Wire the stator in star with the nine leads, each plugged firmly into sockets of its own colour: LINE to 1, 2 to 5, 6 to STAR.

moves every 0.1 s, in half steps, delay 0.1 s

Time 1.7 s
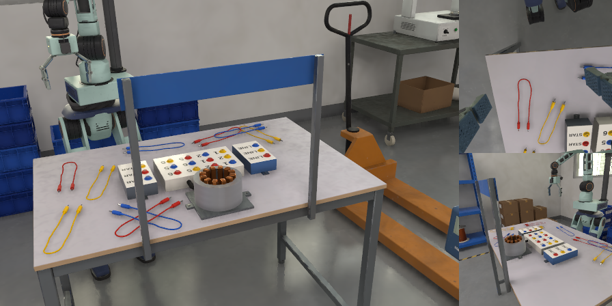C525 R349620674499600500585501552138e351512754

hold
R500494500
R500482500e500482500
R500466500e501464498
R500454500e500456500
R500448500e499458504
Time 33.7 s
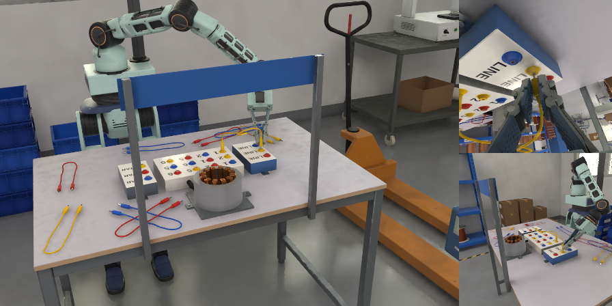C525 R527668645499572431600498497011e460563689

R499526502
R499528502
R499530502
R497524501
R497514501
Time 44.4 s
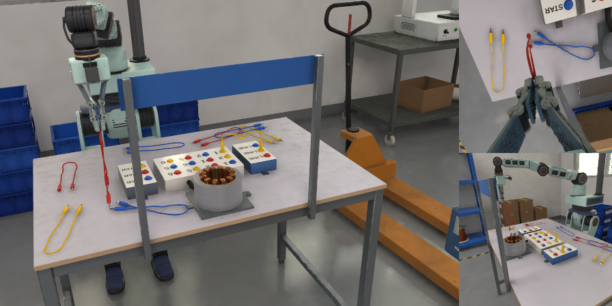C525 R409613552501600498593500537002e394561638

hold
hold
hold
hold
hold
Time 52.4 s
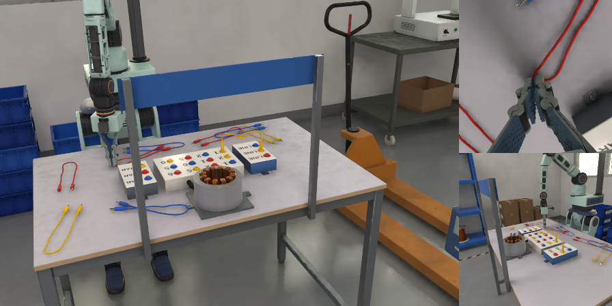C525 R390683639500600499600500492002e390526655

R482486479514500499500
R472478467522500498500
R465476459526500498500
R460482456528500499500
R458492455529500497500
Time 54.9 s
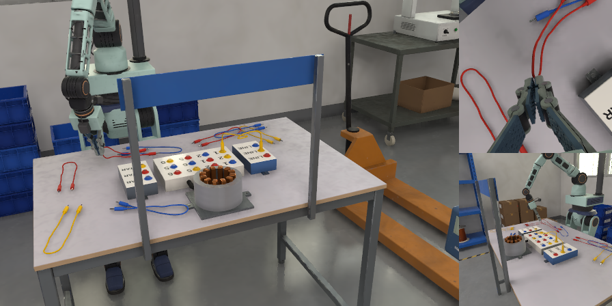C525 R384663630503593537600500492002e389524657

R553412537
R554410538
R557410537
R556414535
R562416533
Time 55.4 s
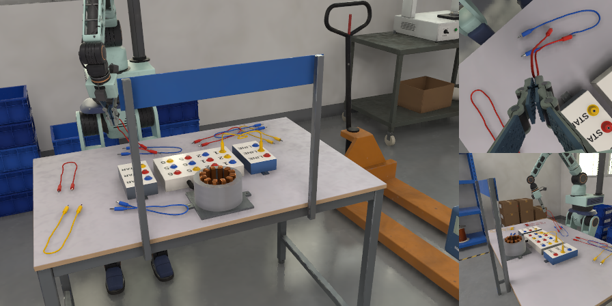C525 R399638641502593537600501492002e393508677

R564422532
R570430531
R576438527
R579450527
R584460525
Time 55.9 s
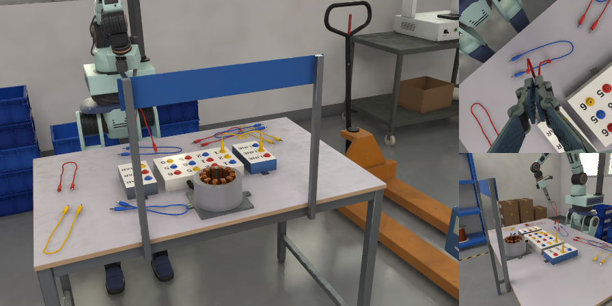C525 R418619649502593537600501492002e395501691

R590472523
R594480523
R602490521
R607496521
R608502519
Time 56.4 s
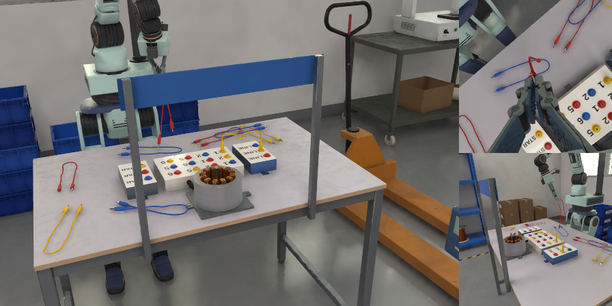C525 R444612656502593538600501492002e403502691

R609504520501500498500
R609506520
R609506520
R608506519
R601508518
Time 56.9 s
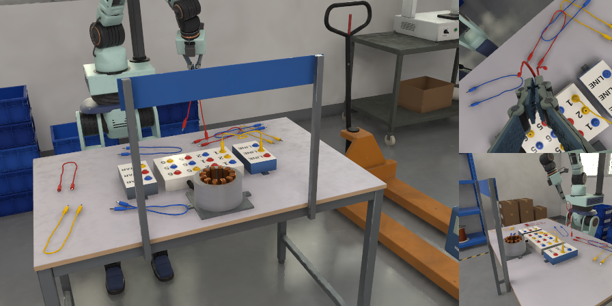C525 R475614661502592539600501493002e418510687

R587512515
R574520510
R552528505498502499500
R532536504496502498500
R512544499496500498500
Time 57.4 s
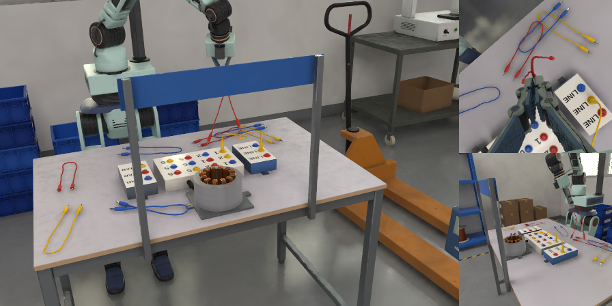C525 R495619665502593538600501492002e429519685

R493550496496500500500
R472560492496500500500
R456566490494500499500
R440574486491500500500
R430576483488500501500
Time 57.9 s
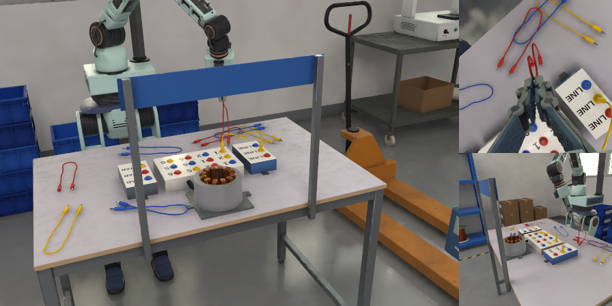C525 R491633663502594534600500492002e429520683

R425580483486500501500
R427580484483500502500
R429580484482500504500
R431580485482500504500
R437576486481500501500
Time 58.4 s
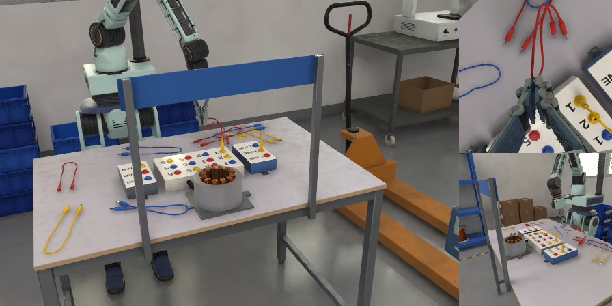C525 R469658658501598520600501492002e428521680

R447572489481500501500
R456564490483500502500
R461558493485500503500
R469548495487500502500
R478538495490500501500
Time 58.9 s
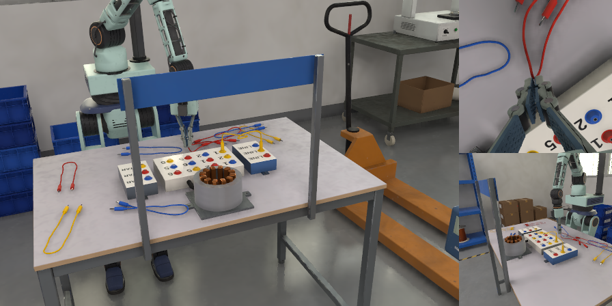C525 R456676656500600505600501492002e432526679

R488530498
R493524501497500501500
R496516500
R498508499
hold
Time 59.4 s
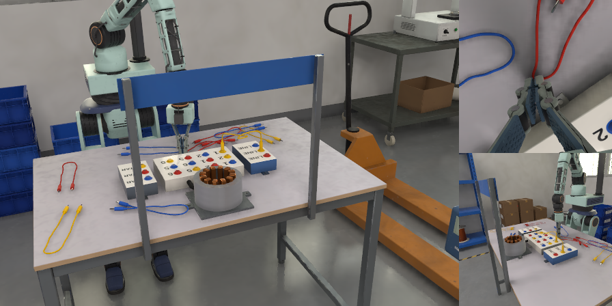C525 R453683655499600501600501492002e435530677

hold
hold
R500500500499500497522
hold
R500500500499500497500
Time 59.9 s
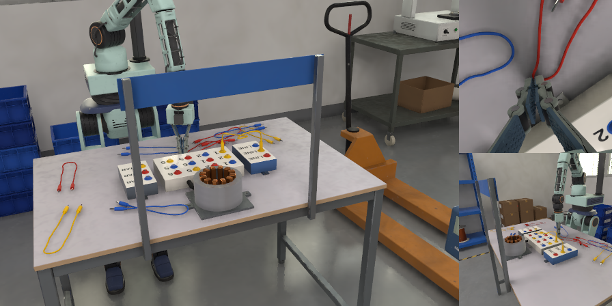C525 R453683655500600501600500492005e434530677

hold
R500492500
R500482500
R500462500
R500442500502502501506
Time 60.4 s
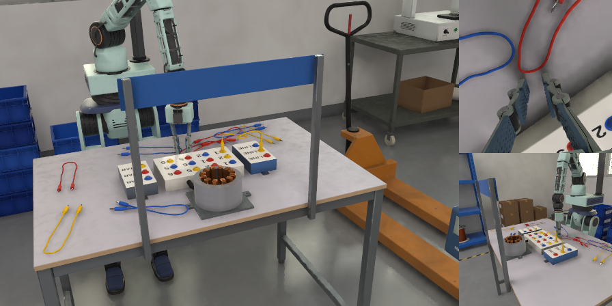C525 R453680655501600500600499492024e432526678

R502422501
R504410502503502499500
R504400502
R504400502504502500500
R511406506509506500500
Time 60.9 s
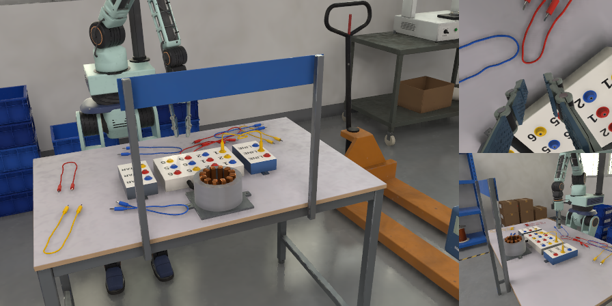C525 R454656655502600502600498491030e420510690

R518420509512512499500
R529448518520520497500
R543474525530528496500
R550492529533534493500
R553500533535536489500
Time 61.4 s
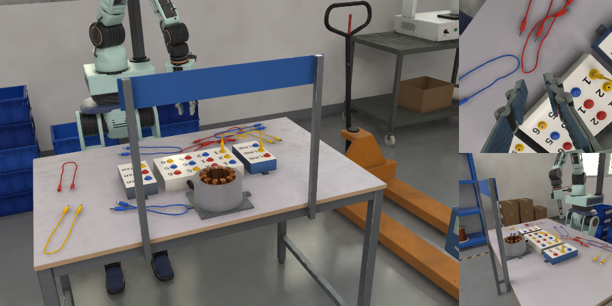C525 R462641660507598519596499472030e417508690

R552502535535536485500
R552504535533536481500
R551504536532538479500
R551502536533538477500
R549504535529536475500
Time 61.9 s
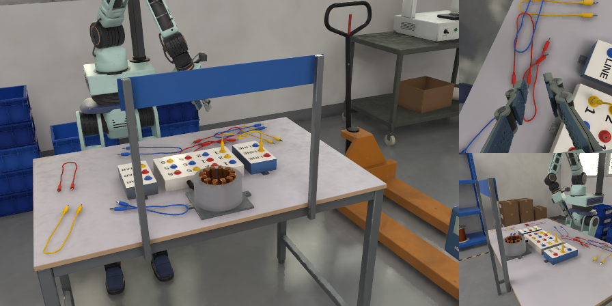C525 R476641670532585542581499441030e415514679

R551506536528538474500
R546510536523536474500e482526454
R541520533520532475500e485536449
R530544525515526481500
R520568518509518487500
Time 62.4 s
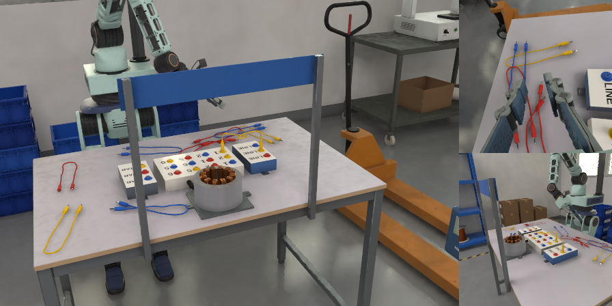C525 R489645680564563544558499418030e411523665

R510588510505508491500
R503600506502504496500
R501594503
R499578502500502500500
R499554502
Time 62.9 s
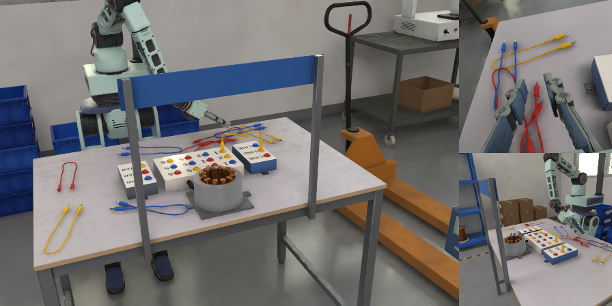C525 R491669682570558542552499415030e415547650

R498532499
hold
R500502500
hold
hold
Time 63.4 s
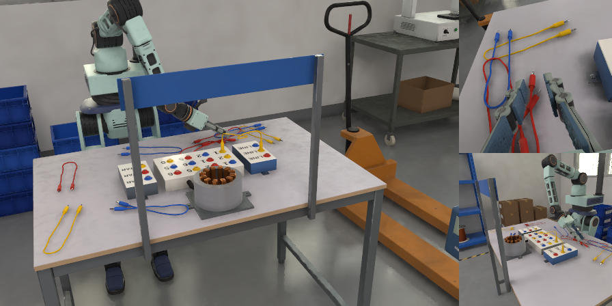C525 R491675682570558542552499414030e416550649

R507506508500504500494
R514512517501510498500
R521520525501514498500
R524524527500518500500
R519526524500514500500
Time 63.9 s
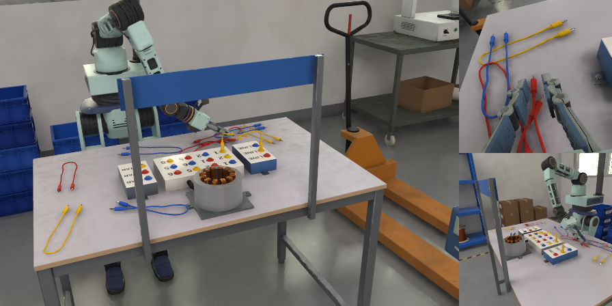C525 R496679687574557535543500410024e418556648

R511522513500508500500
R504516505500504500500
R502512501
hold
hold
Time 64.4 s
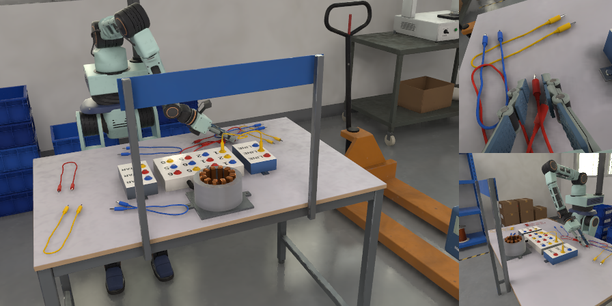C525 R497683688576557532539500408024e421560648

R498500499500500500476
hold
R500500500
hold
hold
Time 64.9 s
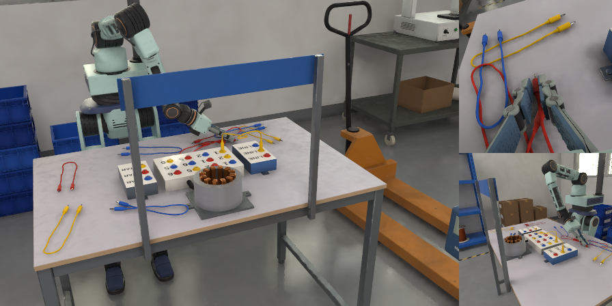C525 R497683688576557532539500408011e421560648

hold
hold
R500506500
R500512500
hold
R500510500
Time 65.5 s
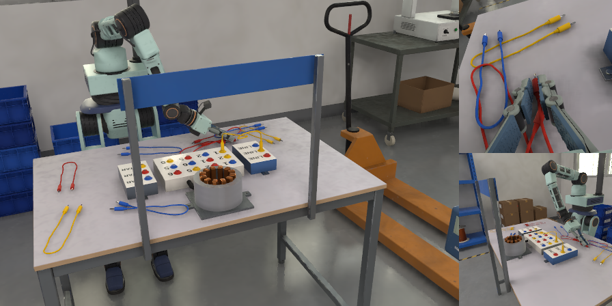C525 R497683688576556532539499408011e420561647

hold
hold
R500498500
R500482500
R500450500
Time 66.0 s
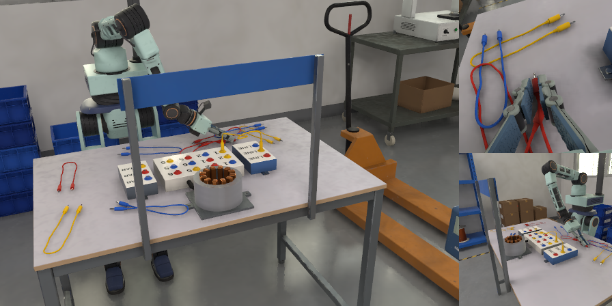C525 R497682688576557532539500408011e420559648

R500424500
R500406500499498502500
R499396497
R500390496499498502500
R498390495498498504500
